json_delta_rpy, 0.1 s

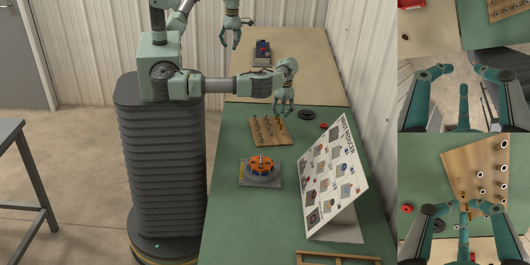R 564 -32 967, 0 -1 -100, -73 69 0, 22, tips 0 -19 147, 17 9 147, -17 9 147. L 354 252 1195, 0 0 -100, 23 -97 0, 45, tips 0 31 147, 27 -15 147, -27 -15 147. Base. Camera 169 -1532 1965, 0 81 -59, 100 -3 -4

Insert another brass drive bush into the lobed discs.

{"right": {"position": {"x": 0.1, "y": 0.7, "z": -4.8}}}
